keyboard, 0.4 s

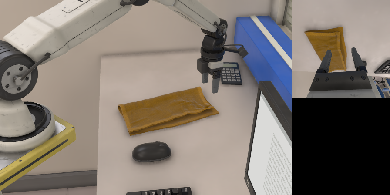R 177 639 1013, 0 100 0, 35 0 -94, 52. Camera 758, -2 56 83, 100 3 0

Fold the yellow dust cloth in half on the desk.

> d10 f49 w23 x12
